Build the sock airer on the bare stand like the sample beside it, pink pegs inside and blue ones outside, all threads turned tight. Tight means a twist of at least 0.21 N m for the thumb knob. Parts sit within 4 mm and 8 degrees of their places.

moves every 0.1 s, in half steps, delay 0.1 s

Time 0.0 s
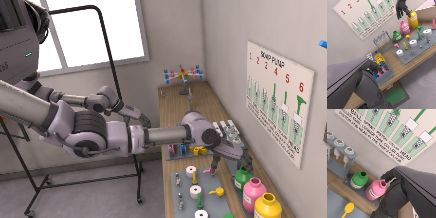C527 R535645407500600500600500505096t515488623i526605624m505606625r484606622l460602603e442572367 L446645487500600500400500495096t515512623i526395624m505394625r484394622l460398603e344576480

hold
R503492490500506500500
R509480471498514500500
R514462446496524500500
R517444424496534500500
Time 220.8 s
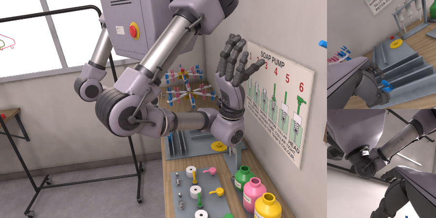C527 R544543392565425513433435465096t515488623i526605624m505606625r484606622l460602603e466559365 L482673520500600500403500475017t515476624i522431625m505456574r489460566l473463560e413578469

Lt501497499i500504499
Lt501493498i500507498m500500497r500500498l500500498
Lt501488496i499511496r500500497
Lm500500497l500500497
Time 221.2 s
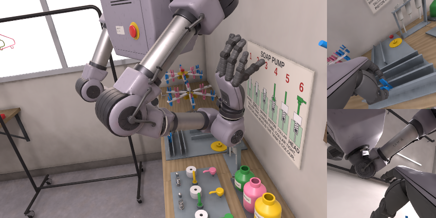C527 R544543392565425513433435465096t515488623i526605624m505606625r484606622l460602603e466559365 L483674520500600500403500475010t515471624i522436625m505456573r489460565l473463559e413578469

Lm500500497r500500497
Li499511497m500500497r500500497l500500498
Lt503490498m500500497l500500498
Lm500500497r500500497l500500498
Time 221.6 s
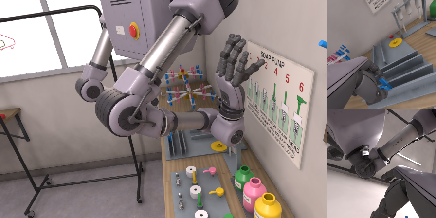C527 R544543392565425513433435465096t515488623i526605624m505606625r484606622l460602603e466559365 L483674520500600500403500474008t514470623i522437625m505456569r489460561l473463556e413578469

hold
L500496500t502489497m500500497r500499497l500499498
L500482500
L498464500m500500497r500499498l500499498
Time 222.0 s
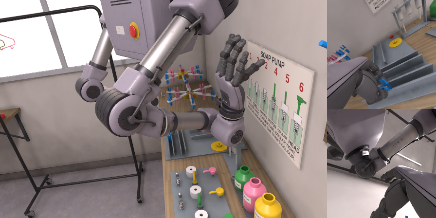C527 R544543392565425513433435465096t515488623i526605624m505606625r484606622l460602603e466559365 L483673520500600500403500474009t514470624i522437625m505456565r488459558l473462554e413578469

L498448500
L500440502500498500500
L506428513t503489497i499511496m500499499r500499499l500499499
L513422529500496500500
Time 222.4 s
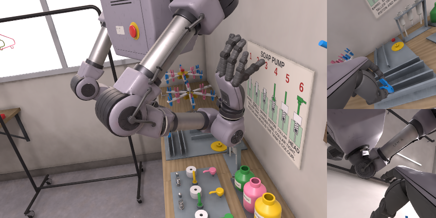C527 R544543392565425513433435465096t515488623i526605624m505606625r484606622l460602603e466559365 L483662521500600500404500474009t514470624i522437625m505456563r488458556l473461552e408574467

L525432558500492500500
L535446580500488500500
L541454594500486500500
L541454594500486500500
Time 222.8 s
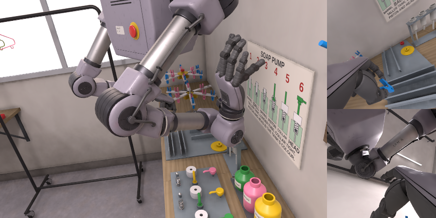C527 R544543392565425513433435465096t515488623i526605624m505606625r484606622l460602603e466559365 L488648534500600500405500468009t515470624i522437625m505455562r488457556l472461551e406576481

L541456592500488500500
L541456592502488500500
L541456592502486500500
L541456592500486500500
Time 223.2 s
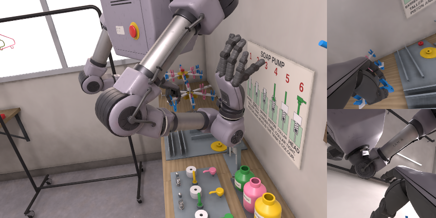C527 R544543392565425513433435465096t515488623i526605624m505606625r484606622l460602603e466559365 L497639553500600500409500459009t515470624i522437625m505455562r488457556l472461551e410579500

L547458589500486500500
L554458586502486500500
L564460581502486500500
L569462579502488500500
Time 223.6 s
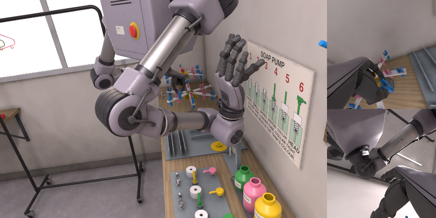C527 R544543392565425513433435465096t515488623i526605624m505606625r484606622l460602603e466559365 L507630572500600500414500450009t515470624i522437625m505455562r488457556l472461551e421583515

L571464576500488500500
L573464576500486500500
L573464576502486500500
L573466574502486500500
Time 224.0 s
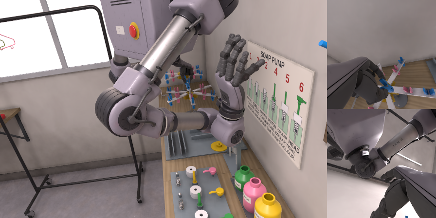C527 R544543392565425513433435465096t515488623i526605624m505606625r484606622l460602603e466559365 L522623588500600499419500442009t515470624i522437625m505455562r488457556l472461551e443588524

L575476578502486500500
L577492576502486500500
L579516571502486500500
L578538566502486500500
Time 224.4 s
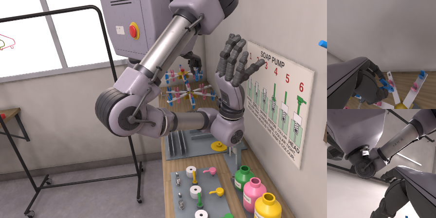C527 R544543392565425513433435465096t515488623i526605624m505606625r484606622l460602603e466559365 L538619603500600500425500434009t515470624i522437625m505455562r488457556l472461551e467586531

L571550558502486502500
L564552551502488500500
L542548533502492500500
L518546516
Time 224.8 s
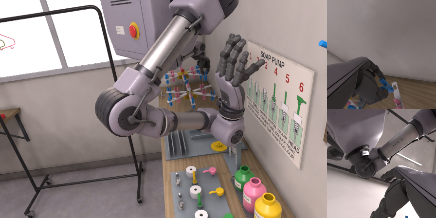C527 R544543392565425513433435465096t515488623i526605624m505606625r484606622l460602603e466559365 L552628615500600499431500428009t515470624i522437625m505455562r488457556l472461551e486580535

L504534504
L500516500
hold
hold
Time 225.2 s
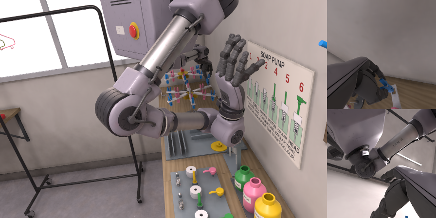C527 R544543392565425513433435465096t515488623i526605624m505606625r484606622l460602603e466559365 L554634616500600500431500427009t515470624i522437625m505455562r488457556l472461551e487579535

hold
L500502500
L500506500
L500510500500502500500
L498510500500504500500
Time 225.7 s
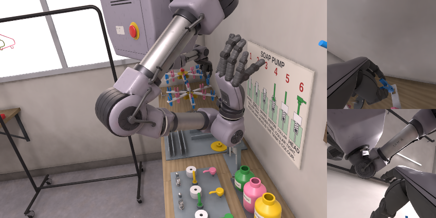C527 R544543392565425513433435465096t515488623i526605624m505606625r484606622l460602603e466559365 L553635616500600500431500427009t515470624i522437625m505455562r488457556l472461551e487579535

L498510502
L500512500
L500512500
L500512500
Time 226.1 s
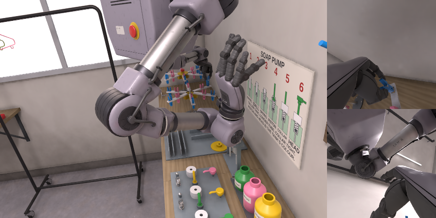C527 R544543392565425513433435465096t515488623i526605624m505606625r484606622l460602603e466559365 L553637616500600500430500429009t515470624i522437625m505455562r488457556l472461551e488579535

L500512500
L500512500
L500512500
L500512500
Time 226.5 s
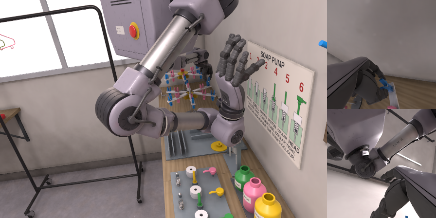C527 R544543392565425513433435465096t515488623i526605624m505606625r484606622l460602603e466559365 L553640616500600500430500429009t515470624i522437625m505455562r488457556l472461551e488578535

L500512500
L500512500
L500512500
L500512498
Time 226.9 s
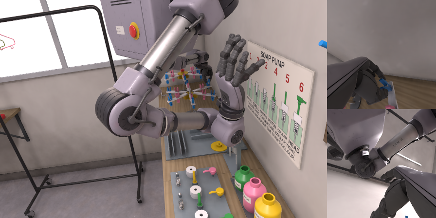C527 R544543392565425513433435465096t515488623i526605624m505606625r484606622l460602603e466559365 L553642616500600500430500428009t515470624i522437625m505455562r488457556l472461551e489578535

L500512498
L500512500
L500512500
L500512500
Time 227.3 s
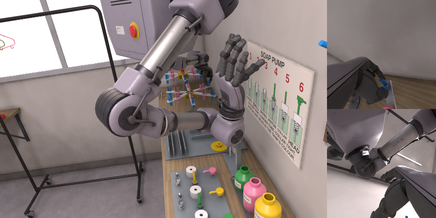C527 R544543392565425513433435465096t515488623i526605624m505606625r484606622l460602603e466559365 L553644616500600500430500428009t515470624i522437625m505455562r488457556l472461551e490577536

L500510500
L500506500
hold
hold
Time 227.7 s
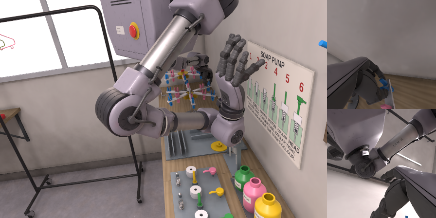C527 R544543392565425513433435465096t515488623i526605624m505606625r484606622l460602603e466559365 L553646616500600500430500429009t515470624i522437625m505455562r488457556l472461551e491577536

L498500500
L496500502500496500500
L495500507500494500500
hold
L498500502500498500500
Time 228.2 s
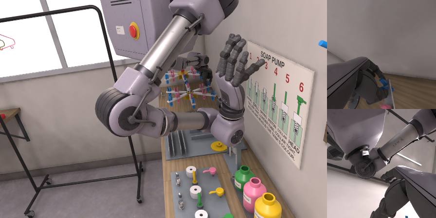C527 R544543392565425513433435465096t515488623i526605624m505606625r484606622l460602603e466559365 L553646617500600500432500427009t515470624i522437625m505455562r488457556l472461551e490577536

hold
hold
L500500500t502492498i499508498l500499500
L500498500t501497499i500503499
Lt500501500i500499500l500501500
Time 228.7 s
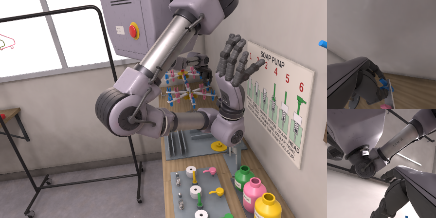C527 R544543392565425513433435465096t515488623i526605624m505606625r484606622l460602603e466559365 L553646617500600500432500426009t515470624i522436625m505455562r488457556l472460551e490577536

Ll500501500
Lt500501500i500499500
L500494500t500501500
L500480500t500503500i500497500
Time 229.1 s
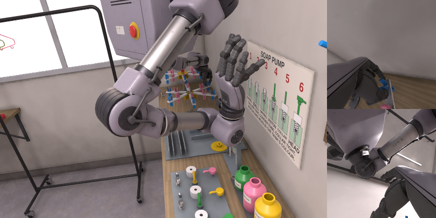C527 R544543392565425513433435465096t515488623i526605624m505606625r484606622l460602603e466559365 L553646617500600500432500426012t515472624i522435625m505455562r488457556l472461551e490577536

L498464496500502500500t500507500i500493500m500501503r500501503l500501502
L485452476500512500500t500510500i501490500m500501506r500502506l500501505
L470448449500524500500t501509500r500502508l500501505
L456450429498534500500m500500506l500501505
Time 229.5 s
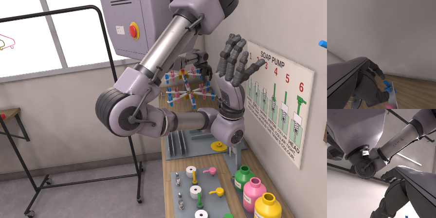C527 R544543392565425513433435465096t515488623i526605624m505606625r484606622l460602603e466559365 L551638614500600501428501430023t514480624i523427625m505456567r488459560l473462555e482582532

L453454423498538500500m500500506r500500504
L450458417498540500500i500499500m500500505l500500503
L452464415498540500500r500500502
L452476419498538500500
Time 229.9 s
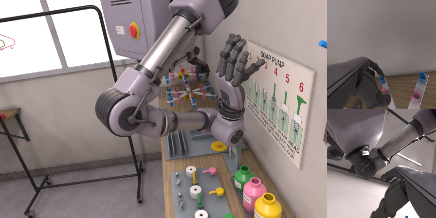C527 R544543392565425513433435465096t515488623i526605624m505606625r484606622l460602603e466559365 L541628598500600501413500451028t515483624i523424625m505457573r489460565l473462559e463588527

L455486423498538500500
L460496434496530500500
L473500455496520500500
L485500474498512500500
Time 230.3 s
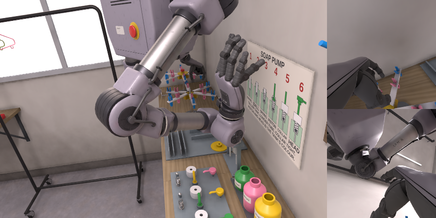C527 R544543392565425513433435465096t515488623i526605624m505606625r484606622l460602603e466559365 L532626583500600501404500473029t515484624i523424625m505456574r489460566l473462560e449589523

hold
hold
L500500500
hold
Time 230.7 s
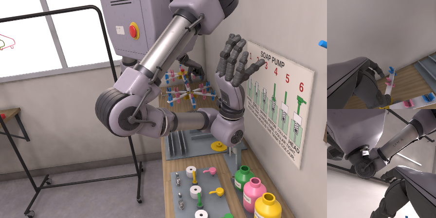C527 R544543392565425513433435465096t515488623i526605624m505606625r484606622l460602603e466559365 L531626581500600500403500476029t515484624i523424625m505456574r489460566l473462560e448589523

hold
B499500499
B495499491
B487497476
B477495459
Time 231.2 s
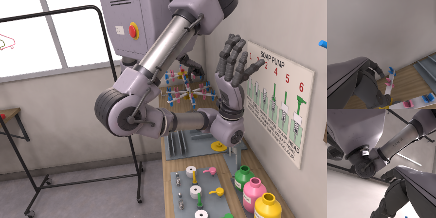C527 R542543390565425512432435466096t515488623i526605624m505606625r484606622l460602603e463559364 L533625579500600500403500478029t515484624i523424625m505456574r489460566l473462560e449589523

B468494444
B462493435
B460493430
B460493429
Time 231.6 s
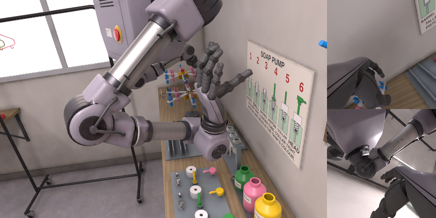C527 R524543371567425501427435478096t515488623i526605624m505606625r484606622l460602603e439559358 L545626560500600500400500494029t515484624i523424625m505456574r489460566l473462560e453589517

B463493433
B467494442
B476496457
B485497473
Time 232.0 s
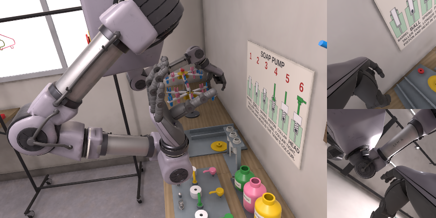C527 R499543354566425489425435491096t515488623i526605624m505606625r484606622l460602603e416559357 L555626536500600500401500512029t515484624i523424625m505456574r489460566l473462560e457589511

hold
hold
hold
hold
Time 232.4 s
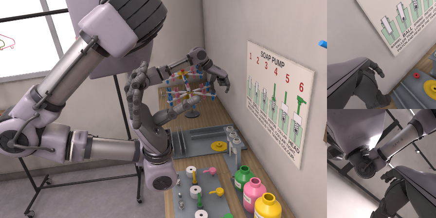C527 R495543352565425487424435493096t515488623i526605624m505606625r484606622l460602603e414559358 L556626532500600500401500515029t515484624i523424625m505456574r489460566l473462560e457589511

hold
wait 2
Lt500502501i500498501m500500502
Lt499509502i501490502m500498516
Lt500518501i502479501m500484537
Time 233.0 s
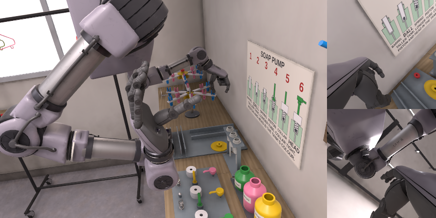C527 R495543352565425487424435493096t515488623i526605624m505606625r484606622l460602603e414559358 L556626532500600500401500515031t515485625i523422626m505457575r489460566l473462560e457589511

Lt500523499i502479499m500451547
Lt500520497i502482497m500442533
Lm500459513
Lm500479501
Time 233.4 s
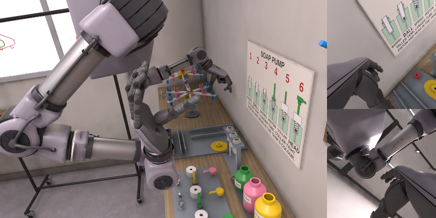C527 R495543352565425487424435493096t515488623i526605624m505606625r484606622l460602603e414559358 L556626532500600500401500515093t515510624i526397625m505407625r489460566l473462560e457589511

Lm500492500
Lm500495500
Lt500495501m500500499
L497512492500504500500t500491502i500504501m500505500
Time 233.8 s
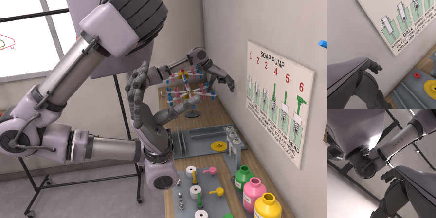C527 R495543352565425487424435493096t515488623i526605624m505606625r484606622l460602603e414559358 L556626532500600500401500515096t515512623i526394624m505394625r489460566l473462560e457589511

L494528481500510500500t500489501i499507501m500508500
L488550463500518500500t500489500i499510500m500510500
L484568451500524500500t500489500i499510500m500511500
L481580442500528500500t500489500i499510500m500511500
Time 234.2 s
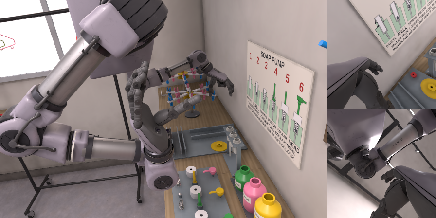C527 R495543352565425487424435493096t515488623i526605624m505606625r484606622l460602603e414559358 L554633527500600500403500524080t515499624i525404625m505404625r489460566l473462560e456591505

L481586438500530500500t500489500i499510500m500511500
L481588438500530500500t500489500i499510500m500511500
L481590436500532500500t500490500i499510500m500511500
L481590436500532500500t500497500i499510500m500505500
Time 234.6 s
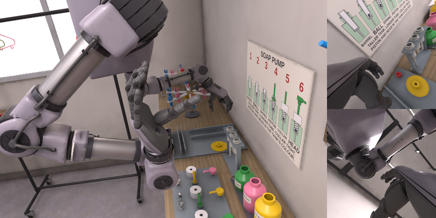C527 R495543352565425487424435493096t515488623i526605624m505606625r484606622l460602603e414559358 L550654512500600500412500547050t515484624i524418625m505420625r489460566l473462560e456594495

L481586438500532500500t500498500i500505500m500505500
L481584442500530500500t500502500i500501500m500501500
L482584446500526500500t501496500i500501500m500503500r500500499l500500499
L488572463500518500500t500499500i500502500r500501500l500501500
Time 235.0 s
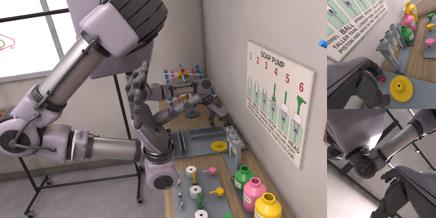C527 R495543352565425487424435493096t515488623i526605624m505606625r484606622l460602603e414559358 L546672500500600500424500565045t515483624i523423625m505424625r489460566l473462560e461595487

L494556483t500498500m500501500
L500536496t500494499i500504499m500504499r500500499l500500499
L500518500t500499500i500501500m500501500r500499500l500499500
L502504502500500500500
